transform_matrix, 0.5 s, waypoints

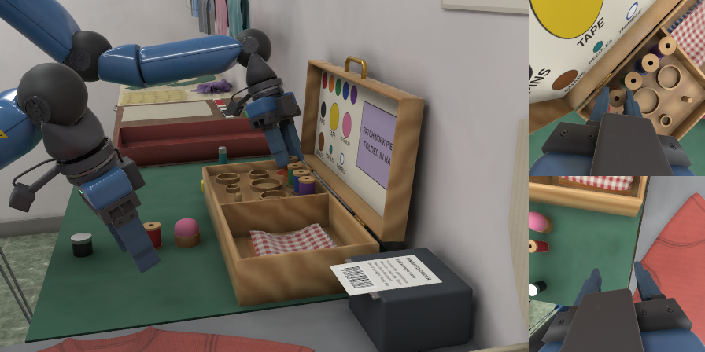R 413 -333 853, 32 12 -94, 34 -94 0, 60. L 698 15 852, 23 -33 -91, -82 -57 0, 28. Base. Camera 453 -1056 1177, 17 94 -31, 98 -19 -3
right matrix: 0.883 0.341 0.322 0.413 0.320 -0.940 0.118 -0.333 0.343 -0.001 -0.939 0.853; gripper: 0.060
left matrix: 0.525 -0.819 0.232 0.698 -0.748 -0.574 -0.332 0.015 0.406 0.001 -0.914 0.852; gripper: 0.028
base: 0.000 0.000 0.000

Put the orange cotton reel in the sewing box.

left matrix: 0.525 -0.819 0.233 0.698 -0.748 -0.574 -0.332 0.016 0.406 0.000 -0.914 0.849; gripper: 0.043
